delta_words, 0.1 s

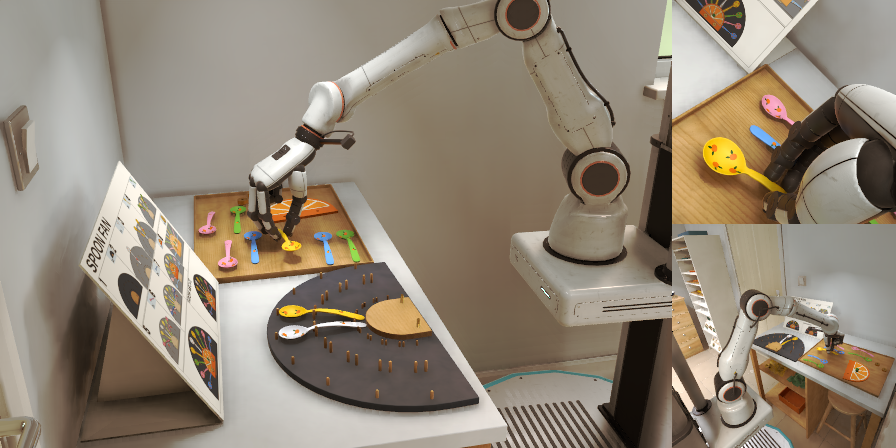R -131 582 1340, -1 100 0, -91 -1 -41, 7, tips 22 52 176, 33 80 178, 9 80 178, -14 58 85, -30 58 77. Base. Camera 627, -1 39 92, 100 2 0

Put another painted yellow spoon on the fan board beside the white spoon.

R right 9 up 22 near 29 cw 6 close 7t501509497i499497499m500495498r500501496l500501497 B500500500
